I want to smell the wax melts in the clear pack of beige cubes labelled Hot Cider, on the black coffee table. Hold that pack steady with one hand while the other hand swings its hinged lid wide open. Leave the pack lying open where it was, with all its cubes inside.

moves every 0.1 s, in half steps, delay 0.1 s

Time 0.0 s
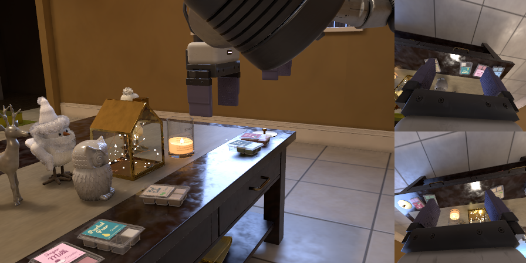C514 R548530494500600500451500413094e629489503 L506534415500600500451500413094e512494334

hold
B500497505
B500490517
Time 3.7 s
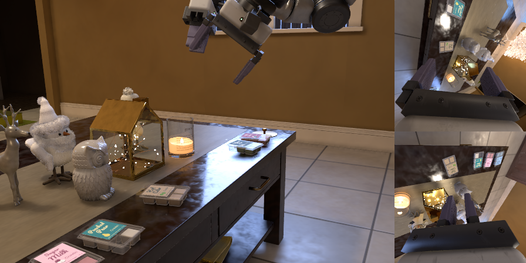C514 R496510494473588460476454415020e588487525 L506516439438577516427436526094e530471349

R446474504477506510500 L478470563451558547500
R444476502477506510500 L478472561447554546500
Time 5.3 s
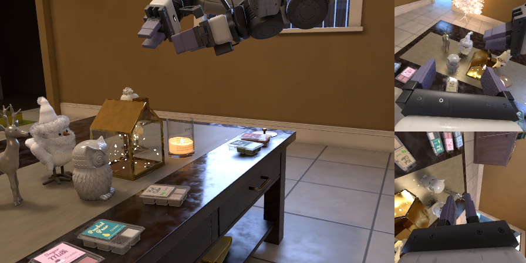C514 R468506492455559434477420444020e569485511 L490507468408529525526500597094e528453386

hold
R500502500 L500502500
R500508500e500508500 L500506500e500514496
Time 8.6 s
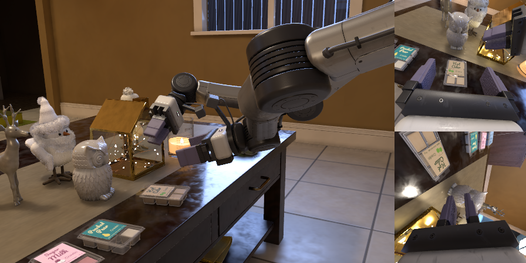C514 R468569492455559434477420444020e569545510 L490570468408530525526500597094e529515386

R500540500e500542500 L500540500e500540500
R500540500e500542500 L500540500e500540500
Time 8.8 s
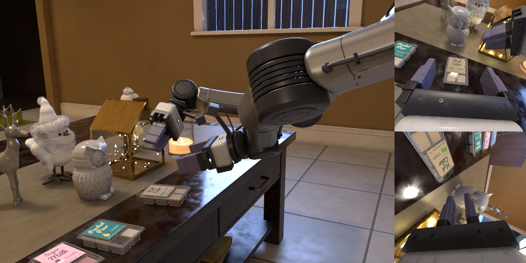C514 R468573492455559434477420444020e569550510 L490574468408530525526500597094e529520386

R500540500e500542500 L500540500e500542500
R500536500e500540502 L500536500e498540500
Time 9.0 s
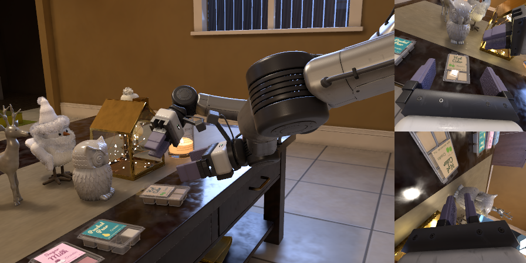C514 R468577492455559434477420444020e569554510 L490579468408530525526500597094e529524386

R500530500e500540502 L500530500e496534498
R500522500e500528502 L500522500e496524500
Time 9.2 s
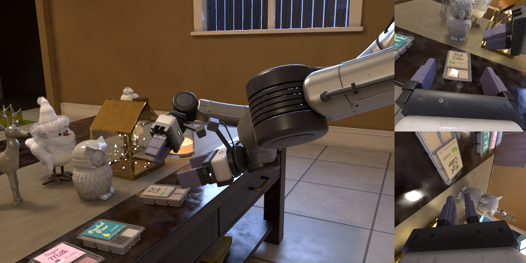C514 R468581492455559434477420444020e569559511 L490583468408530525526500597094e529528385

R500512500e500516500 L500514500e500514500
Re500504500
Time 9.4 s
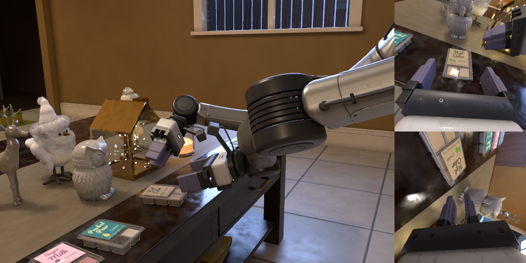C514 R468583492455559434477420444020e569562511 L490585468408530525526500597094e528531385

hold
hold
R492508497 L486508505500500498500
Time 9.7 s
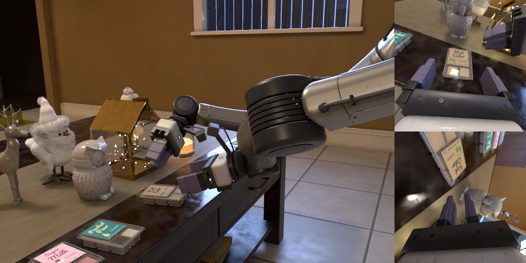C514 R468583492455559434477420444020e569563511 L490585468408529525526500597094e528532385

R486516495 L469514510498498494500
R481522491500498500500 L455520513499498492500
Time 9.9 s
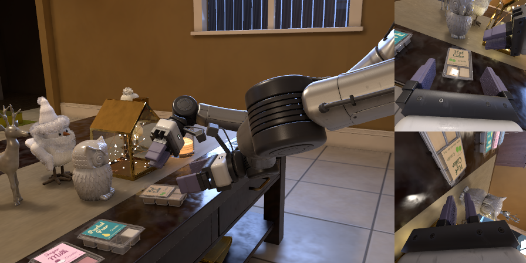C514 R467584492455559434477420444020e569562510 L489585469408530525526500597094e529532386

R479524488 L449524514499500492500
R483524489 L451526513498500494500
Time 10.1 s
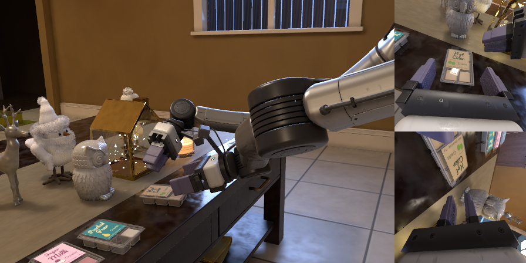C514 R465586491455559433477420444020e567562509 L484587470409533524525500597094e530533387

R491522489500500502500 L461522511
R495518492 L473518508
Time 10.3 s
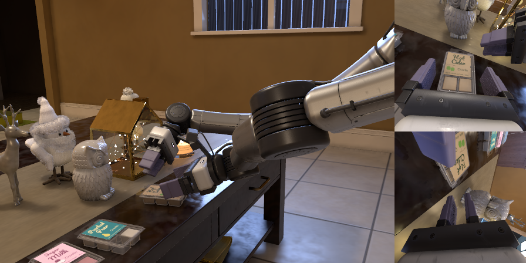C514 R463589490455559433478420444020e564561507 L478590472409535523525500597094e532535390

R498514494500500500500 L484512505
L490508503
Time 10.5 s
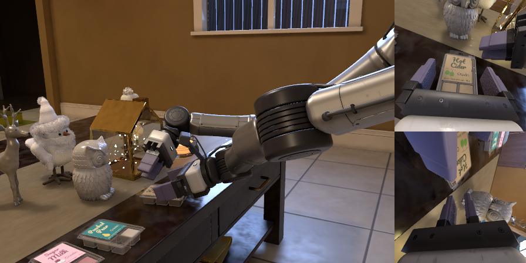C514 R463591489455559433478420444020e564561506 L475592473409536523525500597094e533536392

R498502498 L492504501
R498502500
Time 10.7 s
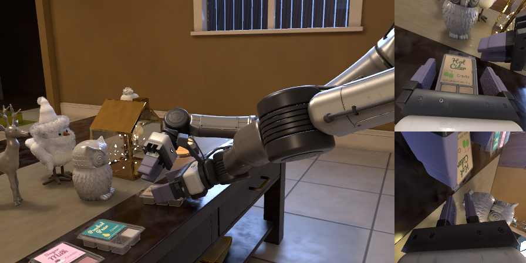C514 R463592488455559433478420444020e564561505 L474593473409536523525500597094e534537393

hold
hold
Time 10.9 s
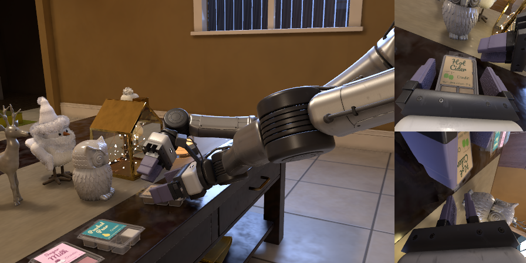C514 R462592488455559433478420444020e563561505 L474593473409536523525500597094e534537393

L500502500500500500496
hold
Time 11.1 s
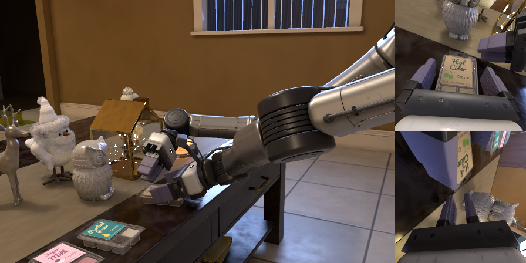C514 R462592488455559433478420444020e563561505 L474593473410536523525500597094e534537393

hold
hold
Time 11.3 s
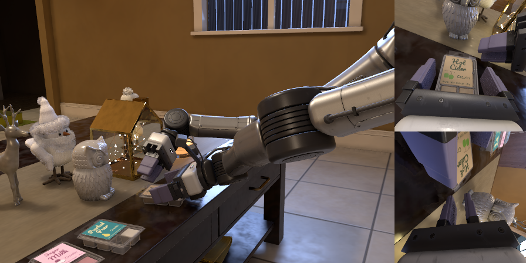C514 R462592488455559433478420444020e563561505 L474593473409536523525500597093e535537393

L500500500500500500496
hold
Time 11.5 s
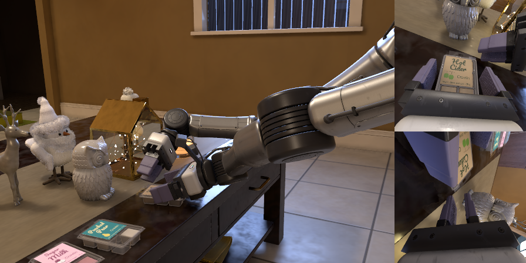C514 R462592488455559433478420444020e563561505 L474593473409536523525500597086e535537393

L500500500500500500496
hold
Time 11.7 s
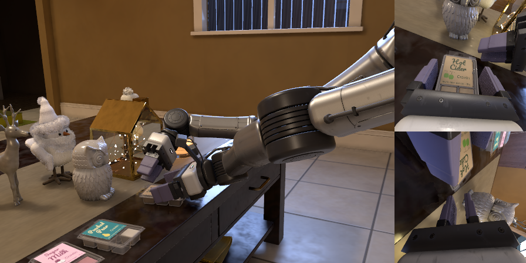C514 R462592488455559433478420444020e563561505 L474593473409536523525500597082e535537393

L500500500500500500496
hold
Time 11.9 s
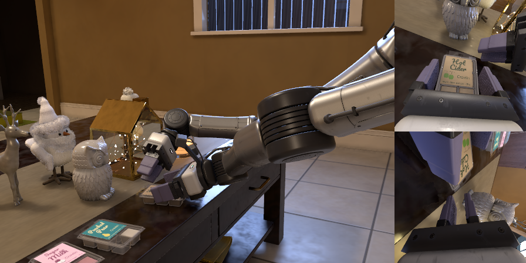C514 R462592488455559433478420444020e563561505 L474593473409536523525500597080e535537393

L500500500500500500496
hold
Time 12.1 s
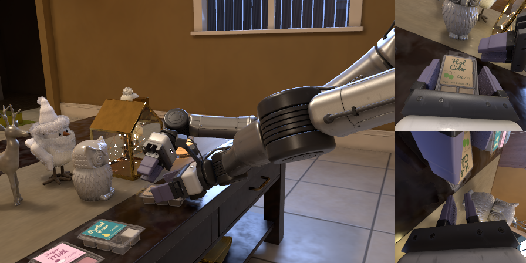C514 R462592488455559433478420444020e563561505 L474593473409536523525500597080e535537393

L500500500500500500496
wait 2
R494506494
R491514487 L500502500
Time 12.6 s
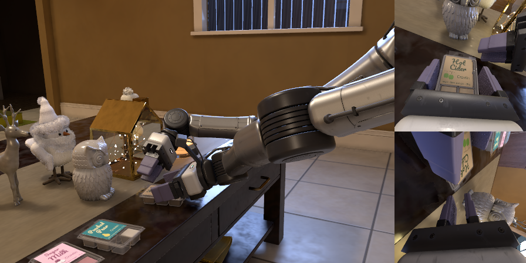C514 R462592488455559433478420444020e563561505 L474593473409536523525500597080e535537393

R489516483 L500504500
R491512485 L500506498
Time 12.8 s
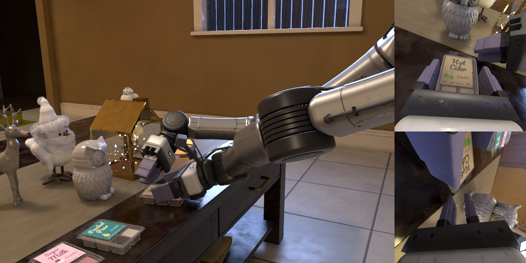C514 R461594486455559433478420444020e562561504 L474593473409536523525500597080e535537393

R493504489
R496498496 L500508498
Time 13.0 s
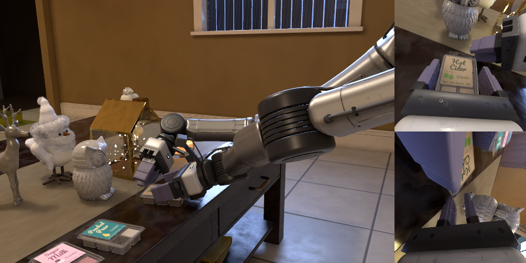C514 R460595485455559433478420444020e561560502 L474593473409535523525500597080e535537393

R500494498 L500510498
R502490500
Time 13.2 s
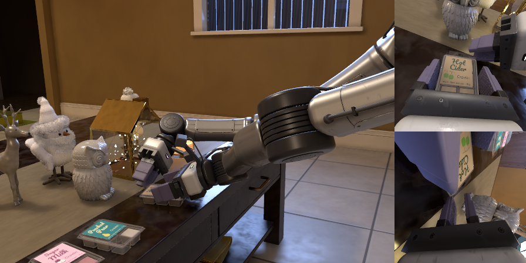C514 R460594485455559433478420444020e561560502 L474593473409535523525500597080e535537393

R502486500 L500512498
R502486500
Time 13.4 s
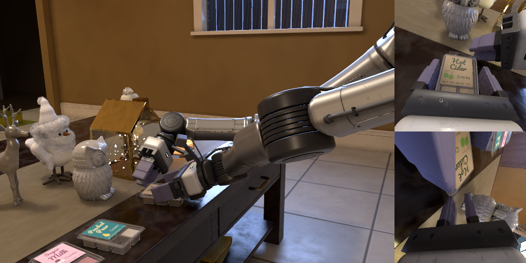C514 R460593485455559433478420444020e561560502 L474593473409535523525500597080e535537393

R504490500
R504490498 L500510498
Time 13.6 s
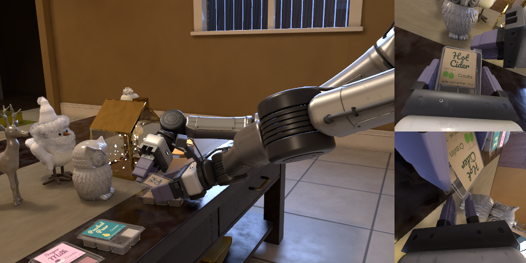C514 R460592485455559433478420444020e561560503 L474593473409535523525500597080e535537393

R504490498 L500506498
R502492498 L500504498
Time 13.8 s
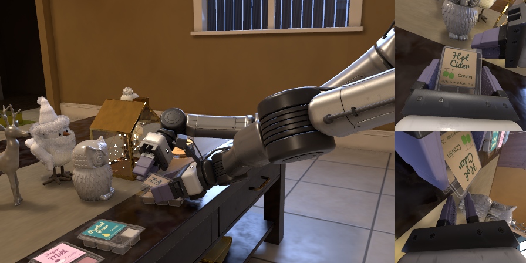C514 R460591485455559433478420444020e562560503 L474593473409535523525500597080e535537393

L500502498
hold
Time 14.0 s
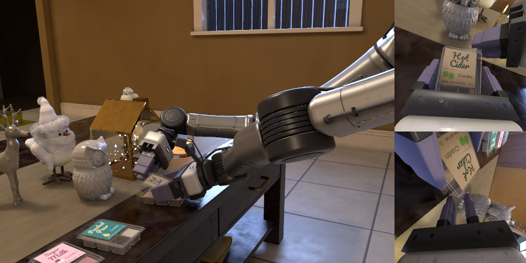C514 R460590485455559433478420444020e562560503 L474593473409535523525500597080e535537393

hold
L500502498500500498510
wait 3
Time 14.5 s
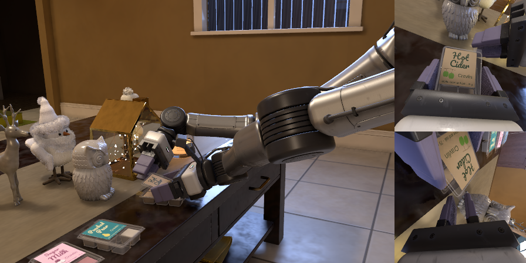C514 R460590485455559433478420444020e562560503 L474593473410535524525500597080e535537393

hold
hold
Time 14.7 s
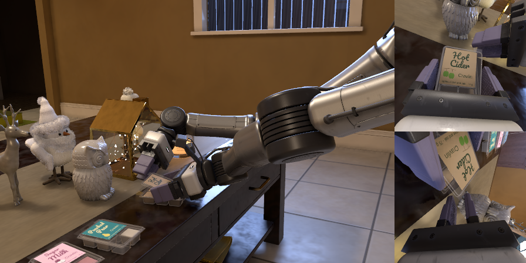C514 R460590485455559433478420444020e562560503 L474593473410536524525500597087e535537393

L510498499500500502500
L526494494502500504500
